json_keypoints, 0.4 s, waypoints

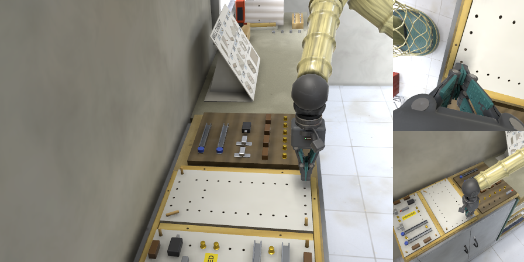R 581 -86 75, 0 0 -100, 99 -14 0, 0. Base. Camera 770 837 777, 8 -85 -52, -100 -4 -9
{"arm": {"points": [580.9, -85.7, 195.2, 570.9, -84.4, 75.2, 590.7, -87.2, 75.2]}, "base": [0.0, 0.0, 0.000]}

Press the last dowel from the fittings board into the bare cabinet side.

{"arm": {"points": [581.7, -85.7, 174.0, 571.3, -84.3, 54.0, 591.2, -87.1, 54.0]}, "base": [0.1, 0.0, 0.000]}
